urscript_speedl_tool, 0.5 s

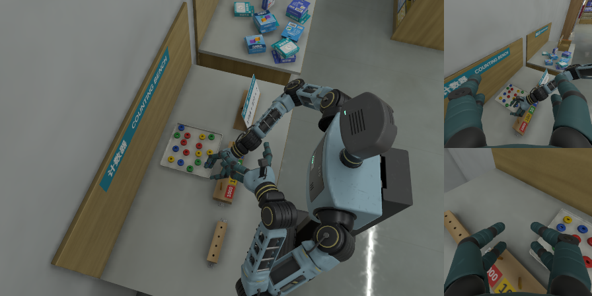R -5 1239 533, -69 63 -35, -45 1 89, 40, tips 19 -28 131, 19 28 131, -19 30 131, -19 -28 132. L 93 824 407, -31 33 89, 95 7 30, 112, tips 19 66 131, 19 -66 131, -19 -66 131, -19 66 131. Base. Camera 1399, 3 89 46, 100 -3 0

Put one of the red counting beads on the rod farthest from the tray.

speedl(in_tool([-0.018, 0.198, 0.089, -0.34, -0.05, 0.28]), a=5) # right
rq_move(165) # right
set_thumb([0.000, 0.000, 0.000]) # right
set_index([0.000, 0.000, 0.000]) # right
set_middle([0.000, 0.000, -0.002]) # right
set_ring([0.000, 0.000, 0.000]) # right
speedl(in_tool([0.000, 0.000, 0.000, 0.00, 0.00, 0.00]), a=5) # left
rq_move(0) # left
set_thumb([0.000, 0.000, 0.000]) # left
set_index([0.000, 0.000, 0.000]) # left
set_middle([0.000, 0.000, 0.000]) # left
set_ring([0.000, 0.000, 0.000]) # left
set_base([0.000, 0.000, 0.000])
